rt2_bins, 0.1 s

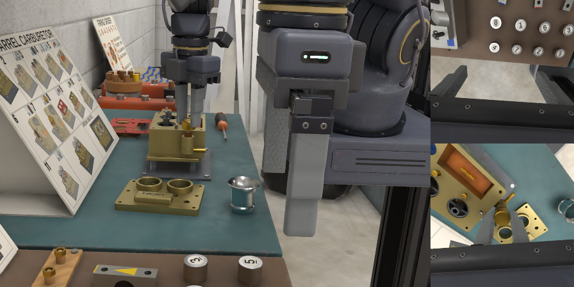R 349 60 904, -1 -1 -100, -74 67 0, 25. L 260 587 988, 0 0 -100, 0 -100 0, 110. Base. Camera 331 936 1128, -4 -95 -30, -100 3 5

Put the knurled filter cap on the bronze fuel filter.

0 128 128 126 128 128 128 215 128 128 128 128 128 128 0 128 128 128
